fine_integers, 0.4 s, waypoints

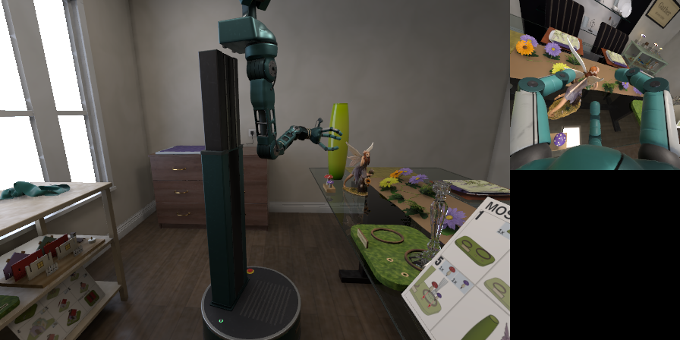R 390 361 297, 98 -1 -21, -3 -100 -9, 69, tips 0 -43 152, 37 21 152, -37 21 152. Base. Camera 415 -1021 458, -34 91 -24, 94 34 -2
39010,36068,29744,-23994,1138,-19455,6861,0,-4260,15248,3712,2143,15231,-3667,2117,15241,0,0,0

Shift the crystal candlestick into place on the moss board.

39083,36061,20403,-24002,1140,-19453,6868,0,-4267,15245,3655,2095,15221,-3667,2144,15246,0,0,1
